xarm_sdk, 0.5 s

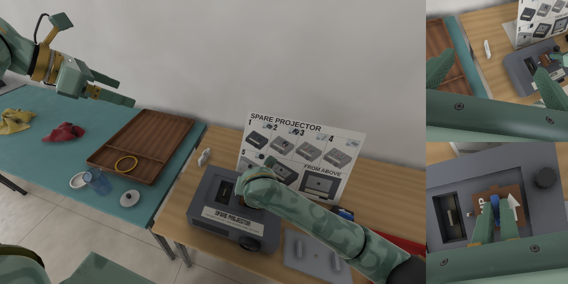R 446 1 152, 47 1 -88, 2 -100 0, 9. L 418 376 458, 63 -41 -65, -54 -84 1, 110. Base. Camera 126 28 670, 67 24 -70, 34 -94 0
right.set_servo_cartesian([446.2, 1.4, 151.8, -179.7, -28.0, 1.1])
right.set_gripper_position(73)
left.set_servo_cartesian([418.2, 376.4, 458.1, 179.3, -49.2, -32.2])
left.set_gripper_position(850)
base.move(0.0, 0.0, 0.0)

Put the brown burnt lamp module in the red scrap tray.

right.set_servo_cartesian([477.6, -25.0, 231.5, -179.7, -27.9, 2.6])
right.set_gripper_position(0)
left.set_servo_cartesian([418.0, 376.3, 458.1, 179.4, -49.2, -32.2])
